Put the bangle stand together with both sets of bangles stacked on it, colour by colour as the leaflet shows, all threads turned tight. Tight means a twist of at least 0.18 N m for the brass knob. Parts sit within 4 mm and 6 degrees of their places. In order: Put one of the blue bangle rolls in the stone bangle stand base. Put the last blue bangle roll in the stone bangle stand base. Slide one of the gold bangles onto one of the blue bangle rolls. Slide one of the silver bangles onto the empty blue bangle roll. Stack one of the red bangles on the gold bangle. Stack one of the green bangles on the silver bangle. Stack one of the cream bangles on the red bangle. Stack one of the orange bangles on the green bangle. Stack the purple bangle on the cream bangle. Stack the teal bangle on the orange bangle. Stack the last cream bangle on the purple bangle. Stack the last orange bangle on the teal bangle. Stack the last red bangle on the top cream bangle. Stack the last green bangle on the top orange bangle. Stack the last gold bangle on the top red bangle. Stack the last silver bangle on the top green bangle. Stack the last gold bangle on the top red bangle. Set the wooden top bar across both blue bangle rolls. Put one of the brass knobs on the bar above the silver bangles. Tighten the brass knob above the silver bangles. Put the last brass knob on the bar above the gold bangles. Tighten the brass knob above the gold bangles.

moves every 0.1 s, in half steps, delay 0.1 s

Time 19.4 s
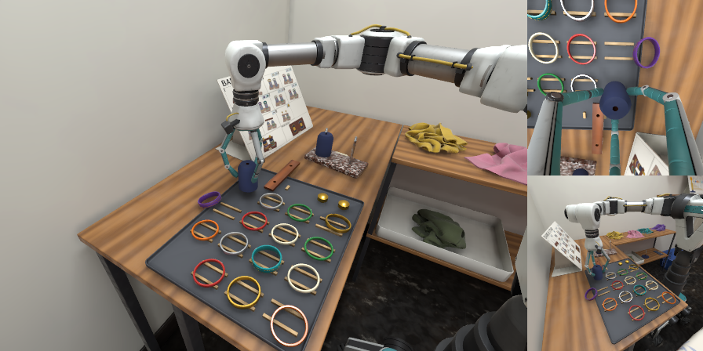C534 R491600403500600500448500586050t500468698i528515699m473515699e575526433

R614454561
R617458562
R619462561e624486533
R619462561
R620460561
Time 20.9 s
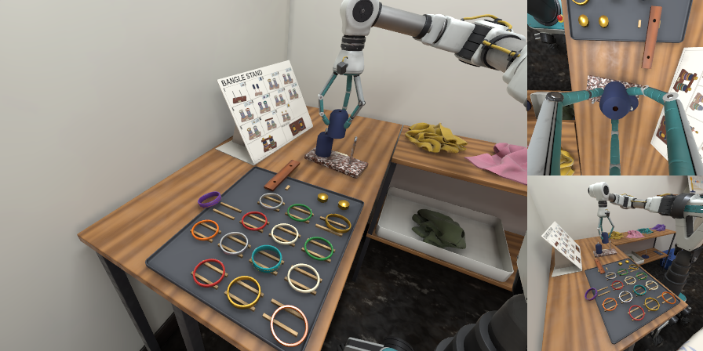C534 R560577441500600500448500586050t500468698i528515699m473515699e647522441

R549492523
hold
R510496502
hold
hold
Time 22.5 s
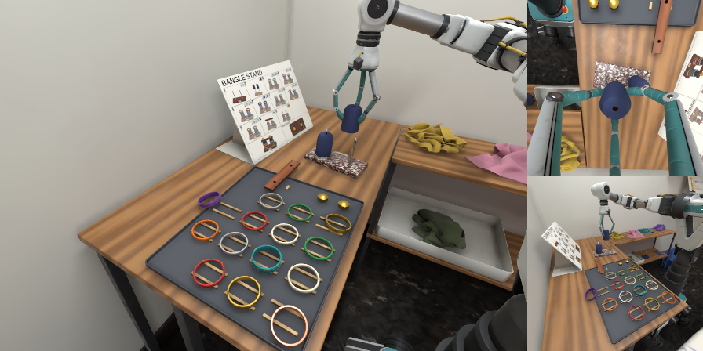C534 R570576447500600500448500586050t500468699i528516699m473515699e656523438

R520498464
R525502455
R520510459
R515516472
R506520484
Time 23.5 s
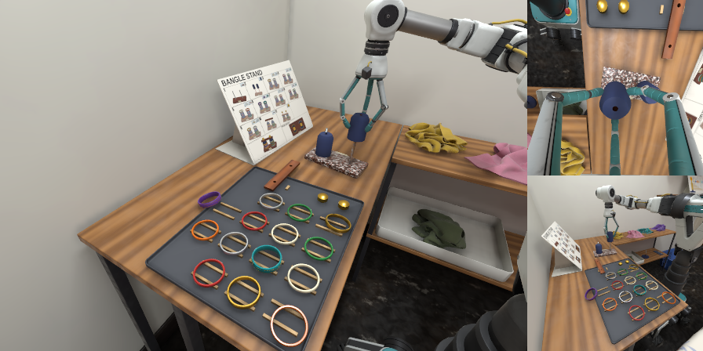C534 R574580440500600500448500586050t500468699i528516699m473515699e661524436

hold
R498512496
R498530496
R501564497
R501588497
R501600497
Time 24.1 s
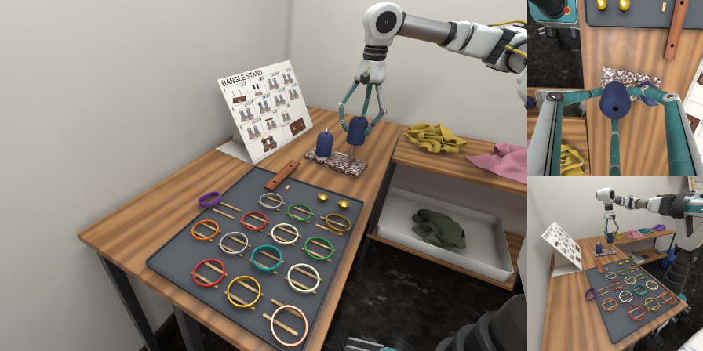C534 R574585440500600500448500586050t500468699i528516699m473515699e662525436

R501596497
R501574497
R501550497t500505499i491495498m510496498
R501526497501502502500t500502499i497498499m503499499
Rt500499500i501500500m499500500
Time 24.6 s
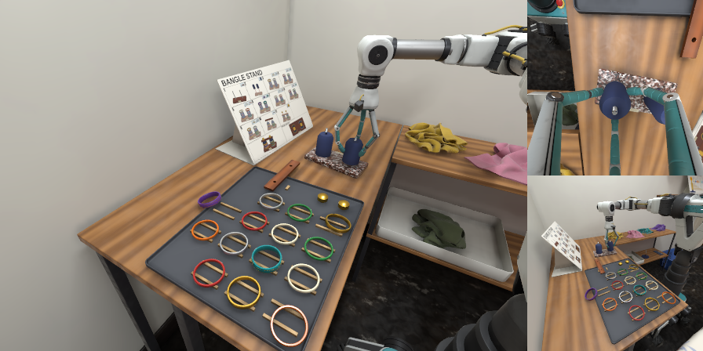C534 R574603440501600500448500586050t500468699i528516699m473515699e662527436

Rt500499500i501501500m499501500
R500498496500502500500t500498500i501501500m498501500
Rt500498500i502501500m498501500
Rt500495500i504503500m495503500
hold
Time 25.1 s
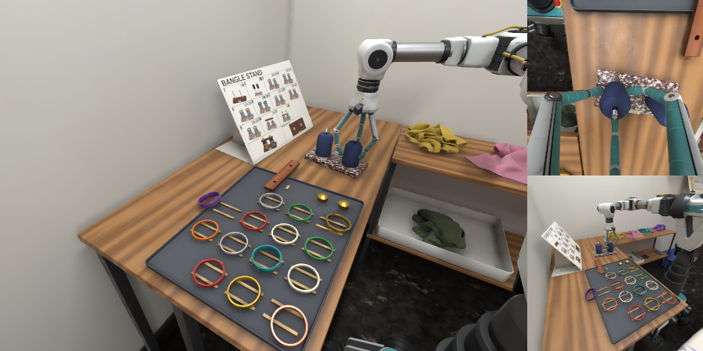C534 R574604439500600500449500586056t500465699i530517699m470517699e663527436

Rt500497501
R501490497t500495501i504503501m496503501
R501476497i504503501m496503501
R499448498m497502500
R498416496
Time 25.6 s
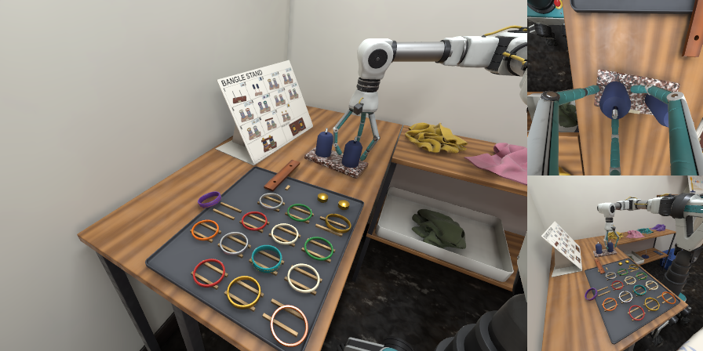C534 R574603439500600500450500586071t500458700i536521700m464521700e663527436

R489400483
R475406461500502500500
R455434434500506500500e451488523
R436464408500508500500e430488529
R424486391502508499500e412486532
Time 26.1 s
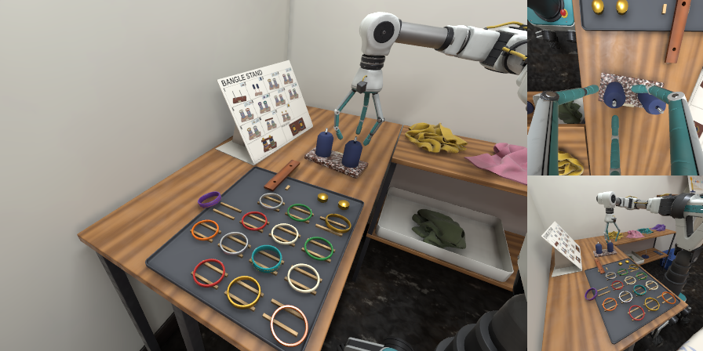C534 R571587435499600500450500587073t500457700i537522700m463522699e659525437

R419498382500508500500e394486531
R417504378500508500500
R417506378500510500500
R416508377500510500500
R416508377498510501500
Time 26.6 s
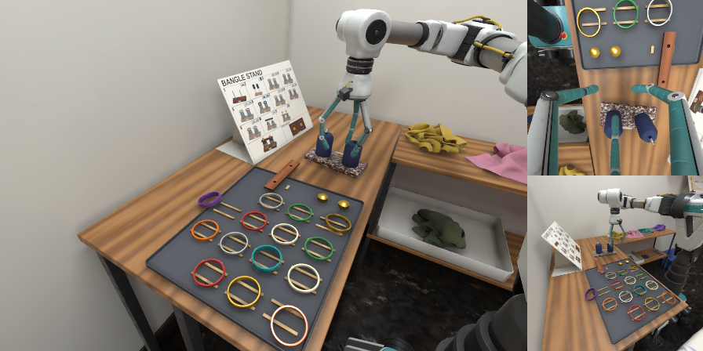C534 R555587413500600501456499590073t500457700i537522700m463522699e637522444

R416508377498508501500e360490502
R417508378498508501500
R417508378500508500500
R417510378500510500500
R416510377499510503500
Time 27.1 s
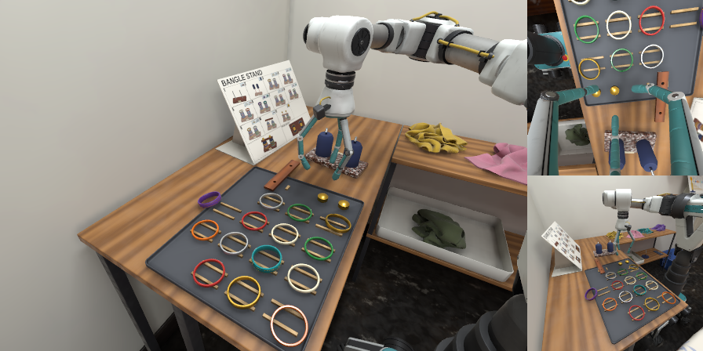C534 R538589389501600500462500592073t500457700i537522700m463522699e606520444

R416508377499510503500e360498454
R416508377499508503500e361496443
R417508378501508502500
R419508378501508502500
R419508378501510502500
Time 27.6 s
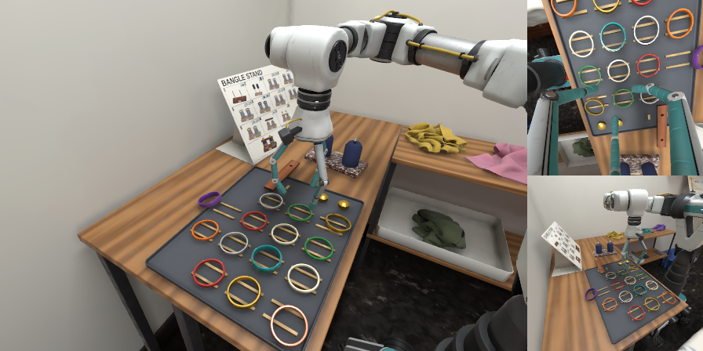C534 R521591365501600500468500595073t500457700i537522700m463522699e576519433

R419508378498510501500
R417508378498510501500
R417510378499508503500
R417510378499508503500
R424522384499508503500e420508401
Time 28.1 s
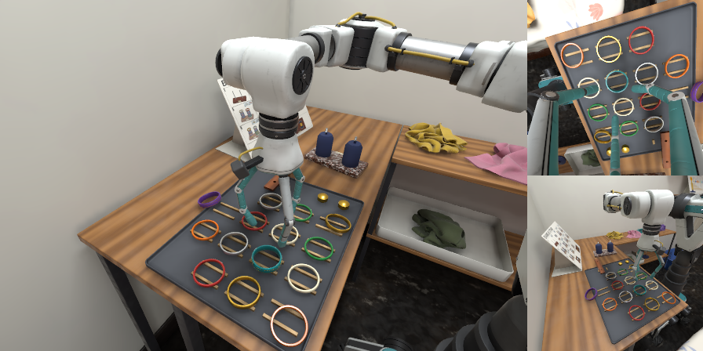C534 R504593341501600500474500597073t500457700i537522700m463522699e551520415

R433540400499508503500i501500500
R452554427501506502500
R472556458
R487544479
hold
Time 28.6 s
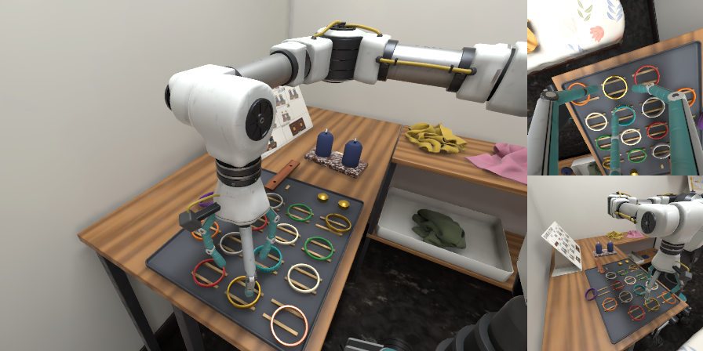C534 R492601323501600501479500598073t500457700i537522700m463522699e538524398

hold
hold
hold
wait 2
R501508497
R501520497
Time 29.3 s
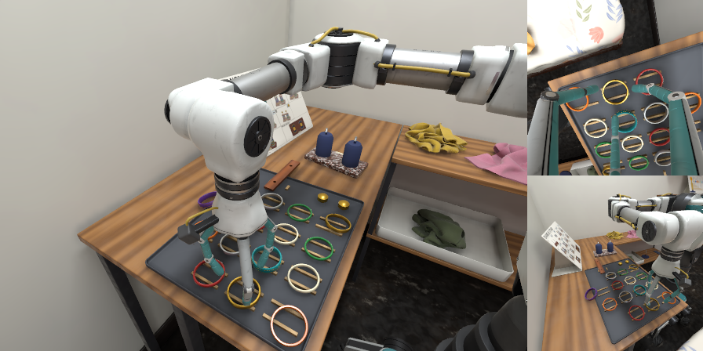C534 R491604322500600500479500598073t500457700i537522700m463522699e538526397

R502540499
R502554499
R502554499
R501542497t500503500i497498500m502499500
R501526497t500508500i493496500m507496500
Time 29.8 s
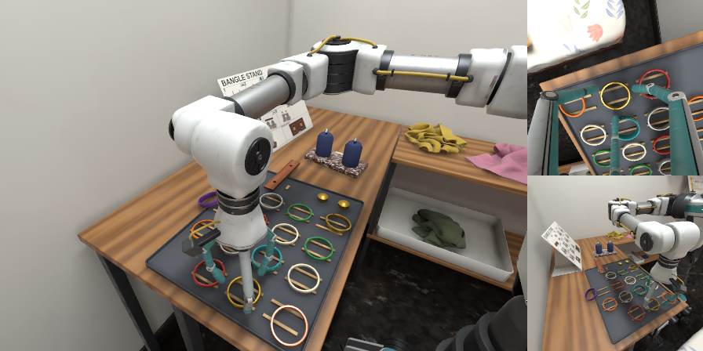C534 R491612323500600500479500598073t500457700i537522700m463522699e538530397

R501514497t500512500i489494500m510494500
R499506498t500502500i497498500m503498500
Rt500504499i493496498m507496499
Rt500509497i488493496m513493497
Rt500511498i487492497m514492497
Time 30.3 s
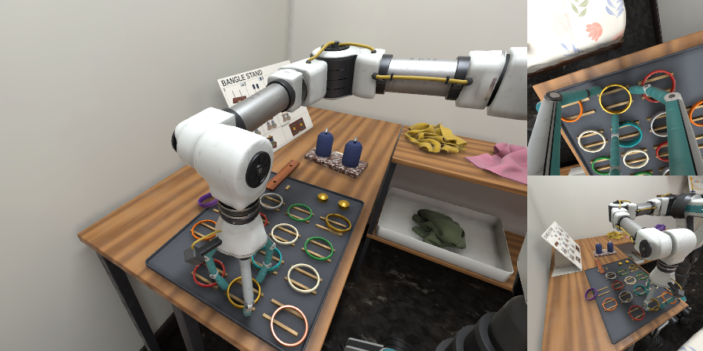C534 R491615322500600500479500598061t500463700i532518700m467519700e538532397

Rt500510498
hold
R501490497
R502476499
R512456512
R527436534
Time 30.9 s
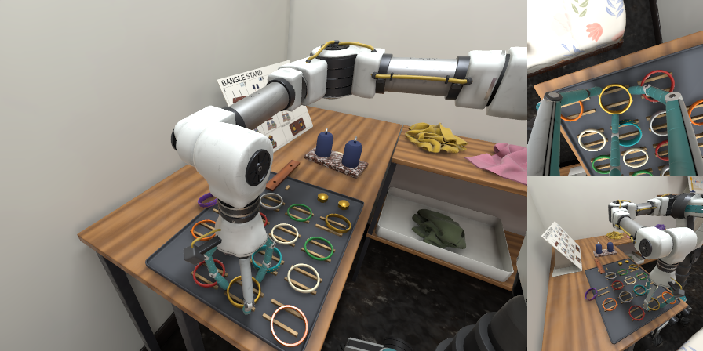C534 R491614323500600500479500598060t500464699i531518699m468519699e538531397

R548434564
R566444592
R579460608500498500500
R587470616
R588472619499498498500
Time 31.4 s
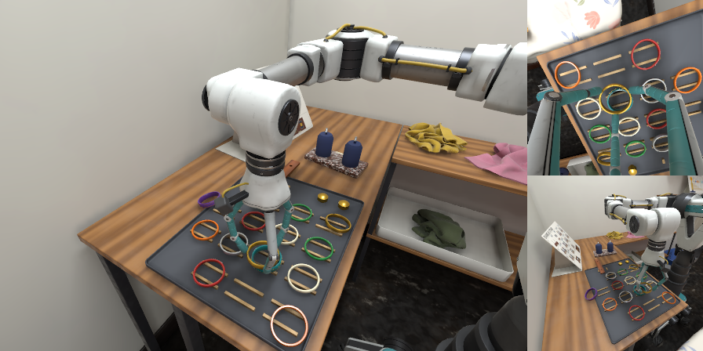C534 R502603338499600500478500598060t500464699i531518699m468519699e547525411

R588472619
R588474619501498497500
R588474617i487494497m513491497e634486587
R588474617e638486577
R588474617501498497500e645488568
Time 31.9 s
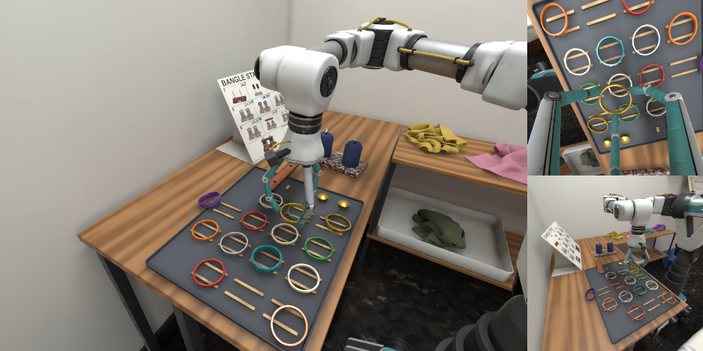C534 R519598362499600500477500597060t500464699i531518699m468519699e571523431

R588474617e655496561
R588474619e661498550
R588474619e666500540
R588474619502498499500e664500525
R588474617e667500515
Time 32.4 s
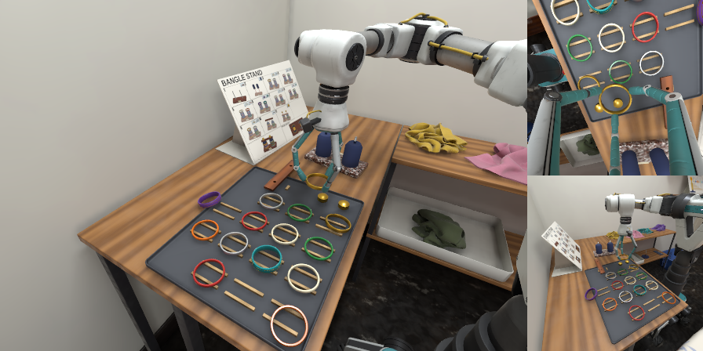C534 R537593387499600500476500597060t500464699i531518699m467518699e602521443

R588474617
R588474617i488492498
R588474619501498497500
R587476620
R588478619
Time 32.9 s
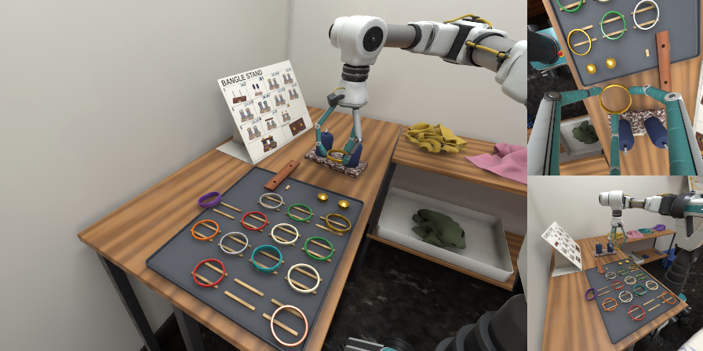C534 R554589411500600500475500597060t500464699i531518699m468518699e634522444

R586482618
R584486614502498499500
R574490599
R559494575
R539494547
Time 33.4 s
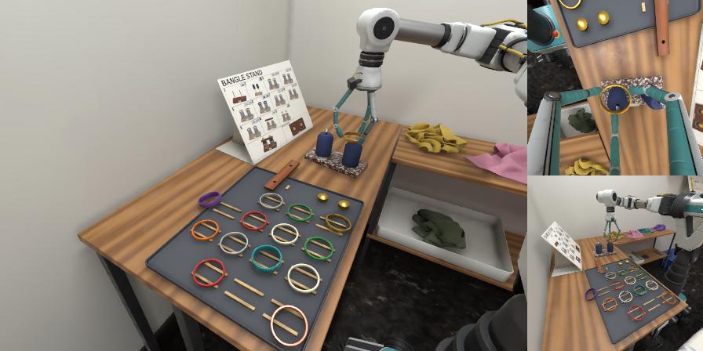C534 R571586434500600500474500596060t500464699i531518699m468518699e657524438

R519496525
R508496508
hold
hold
hold
hold
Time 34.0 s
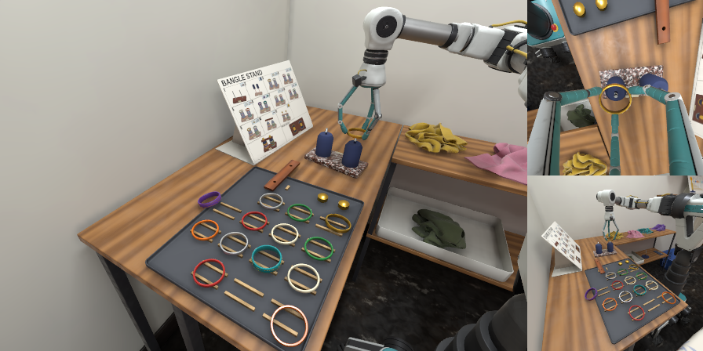C534 R574586439500600500474500596060t500464699i531518699m468518699e662525436

hold
R498512496
R499532498
R499566498
R499594498
R498612496
R501614497
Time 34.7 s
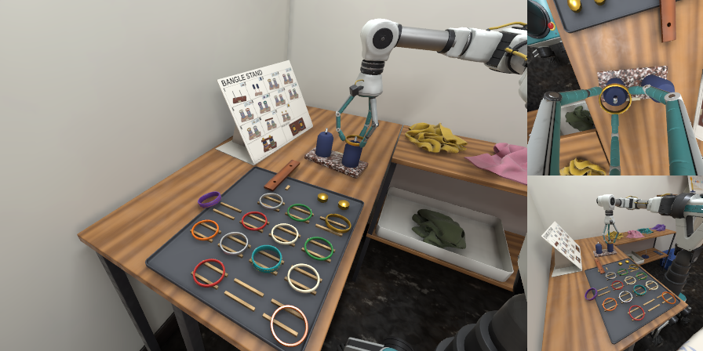C534 R574594439500600500474500596060t500464699i531518699m468518699e662525436

R501592497
R501566497t500507499i491495498m511494498
R501534497t500502500i497498500m504498500
R501514497501502502500t500499500i501500500m499500500
Rt500499500i501501500m499500500
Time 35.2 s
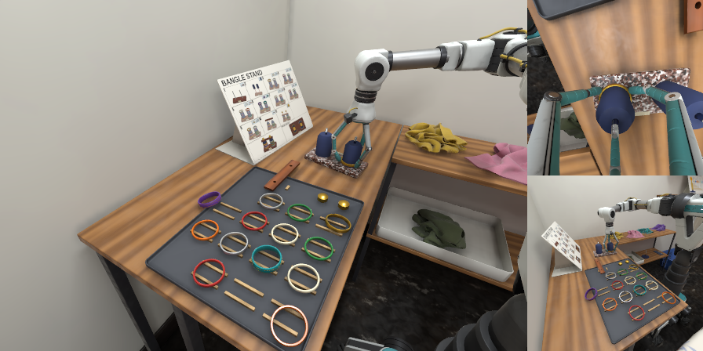C534 R574612439500600500474500596061t500464699i531518700m467519699e662527436

Rt500498500i502501500m498501500
Rt500498500i502501500m498501500
Rt500495500i505503500m495503500
Ri506504500m494503500
Ri505503500m495503500
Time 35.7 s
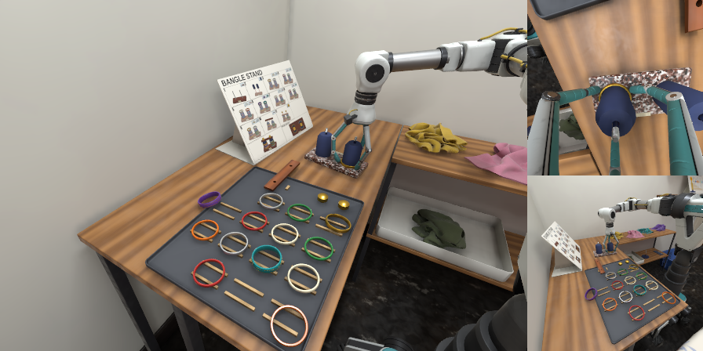C534 R574613439500600500474500597068t500460699i534520699m465520699e662527436

R498492496i503502500
R498478496i502501500
R498452496i500500501m501500500
R501418497i499499500m502499500
R498390496i498499500
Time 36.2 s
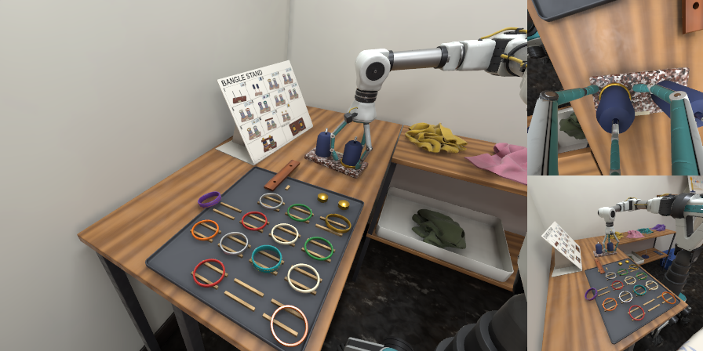C534 R574610439500600500475500597077t500457699i540523700m460523699e662527436

R495374493
R480384482
R457412464499502498500
R430446447e422486532
R406476431499502498500e401482537
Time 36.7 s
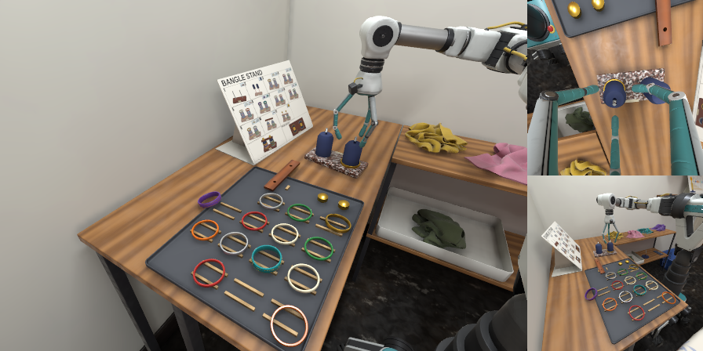C534 R571589437499600500475499597074t500457699i538522700m462522699e660525437

R394494421500502500500
R388506417500502500500
R387510415
R387514415500502500500
R387516415
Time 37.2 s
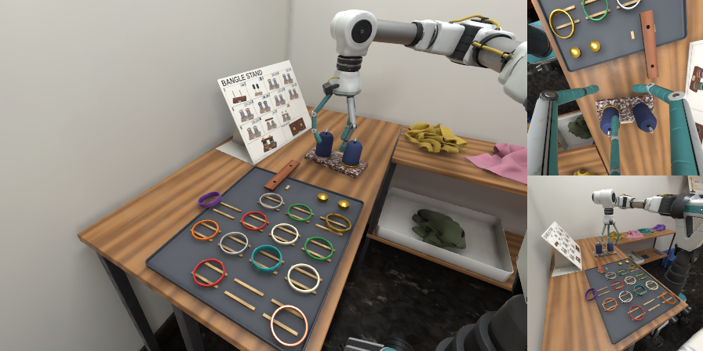C534 R551587423500600500476500597074t500457699i538522700m462522699e636522444

R386518413501504502500e366494501
R386516413e365496493
R388516412499504503500e368496485
R387516415e367502477
R387518415e368502468
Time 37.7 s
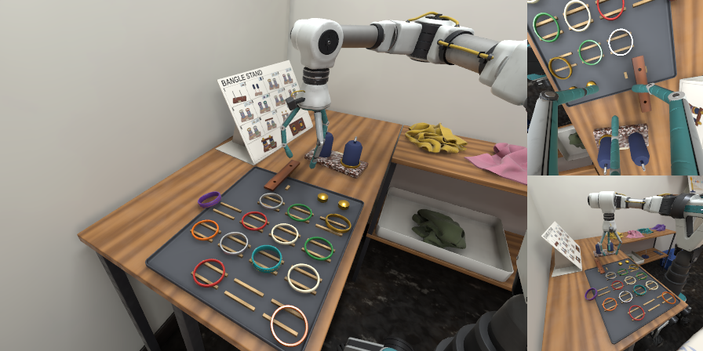C534 R528591406500600500478500598074t500457699i538522700m462522699e607521444

R396530422501502502500
R411548431501502502500
R436560451
R464558470
R485542485
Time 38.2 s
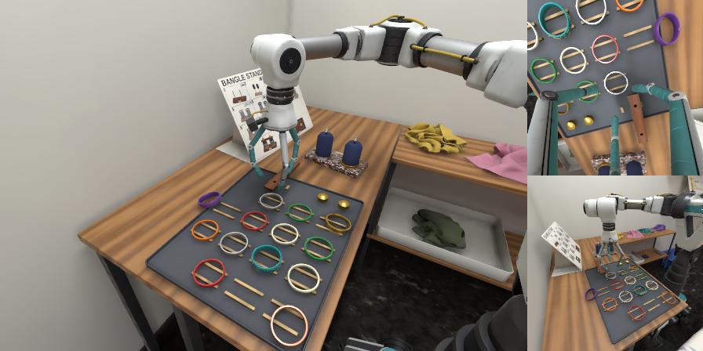C534 R508598392501600500479500598074t500457699i538522700m462522699e583523437

hold
R501508497
hold
hold
hold
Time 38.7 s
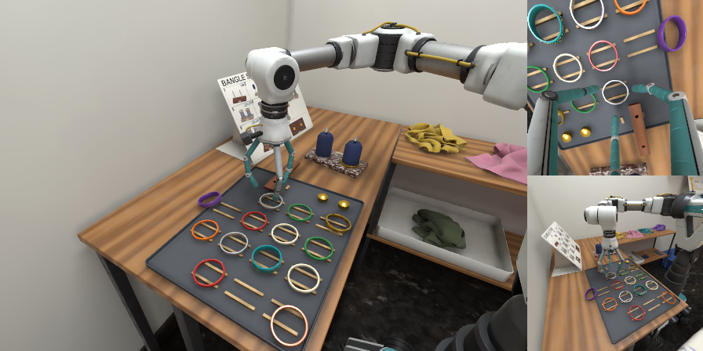C534 R506604390500600500480500598074t500457699i538522700m462522699e581525437

R501508497
R501518497
R501538497
R501552497
R501552497
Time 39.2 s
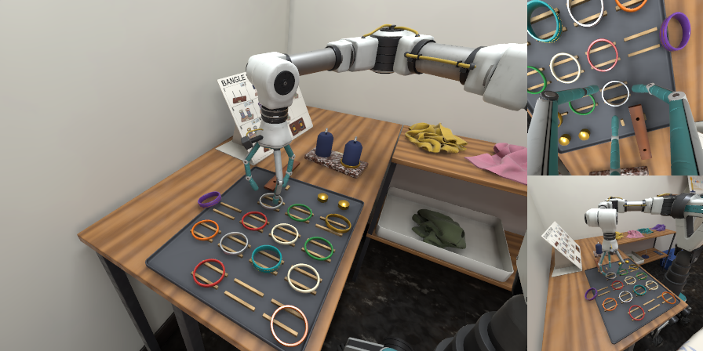C534 R506608390500600500480500598074t500457699i538522700m462522699e581527437

R501542497t500502500i498498500m502499500
R499526498t500508500i493496500m507496500
Rt500512500i489494500m510494500
R499506498t500501500i499499500m501499500
Rt500503500i495497499m506497499
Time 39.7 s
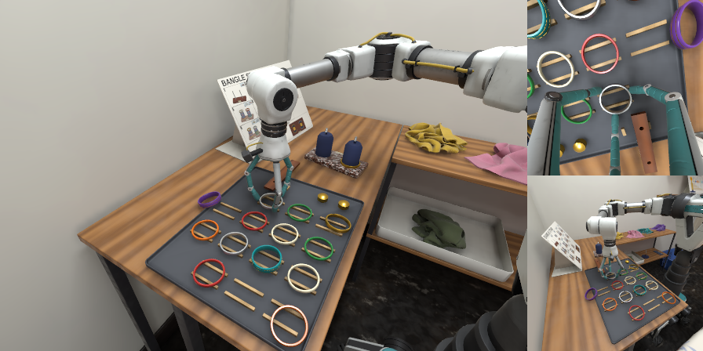C534 R506615390500600500479500598061t500464699i532519700m467519700e581531436

Rt500508498i489494497m512493497
Rt500511498i486492497m514492497
hold
hold
hold
Rm513492497
R502498499
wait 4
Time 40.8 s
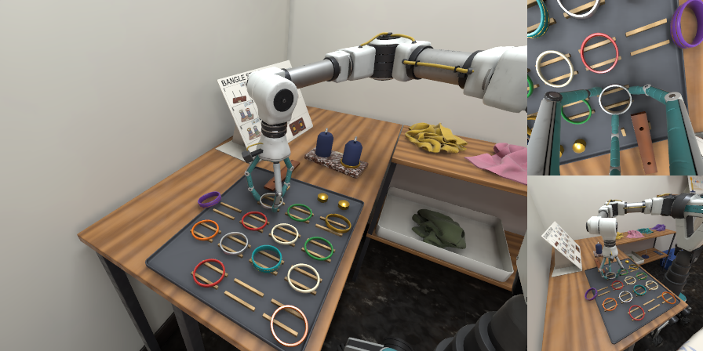C534 R506615390500600500480500598060t500465699i531518699m468519699e581531436

R502484499
R506466504
R519438520
R535422544
R556422572
R572434596e607470534
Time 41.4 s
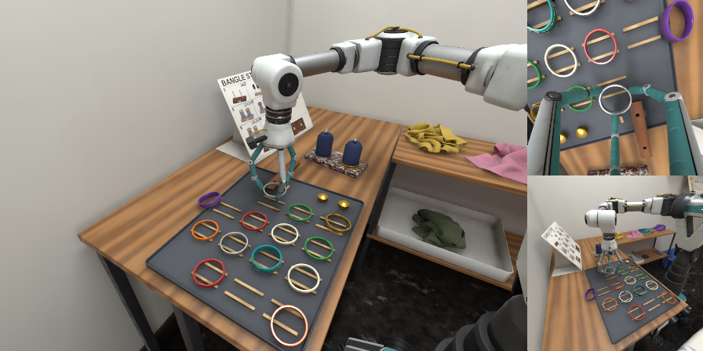C534 R509607395499600500480500598060t500465699i531518699m468519699e585528438

R584444608
R586448614
R588452613
R586452614
R586452614
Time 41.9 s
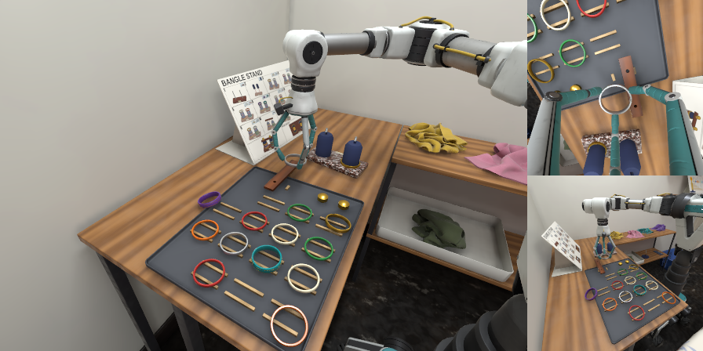C534 R525596417499600500479500598060t500465699i531518699m468519699e608523444

R588452613i487493497m513491497
R589456615
R589462615
R588472613
R581480607
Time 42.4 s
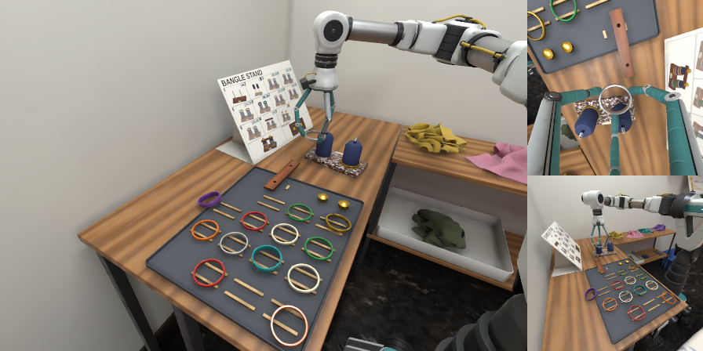C534 R543588440499600500479500598060t500465699i531518699m467518699e630522444

R566486587
R549492562
R529494533
hold
hold
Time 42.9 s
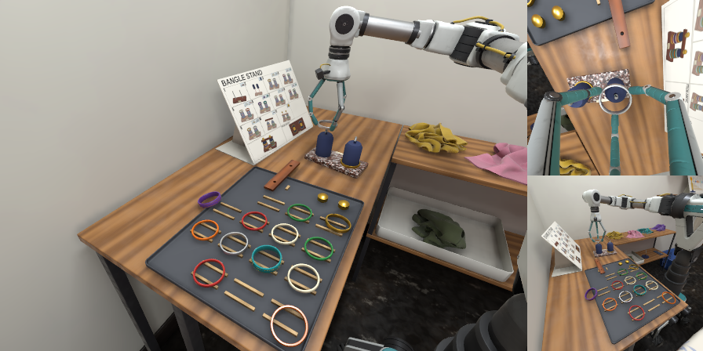C534 R554586455499600500479500598060t500465699i531518699m467518699e642523443

hold
hold
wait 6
R498512496e498496501
R497532497
R497566497
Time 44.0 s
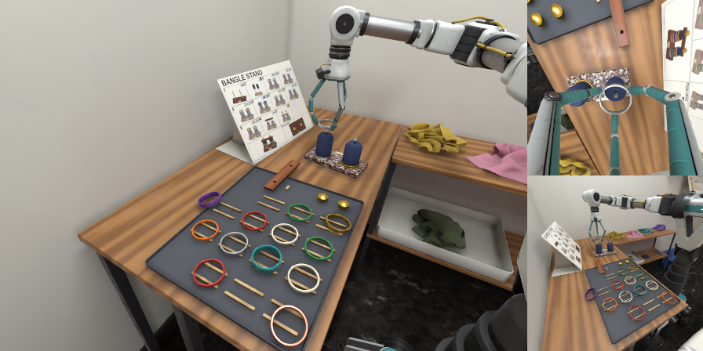C534 R554586456500600500480500598060t500465699i531518699m467518699e642523443

R499594498
R501612497i488493498
R501612497
R501592497
R501564497t500507498i491494498m509493498
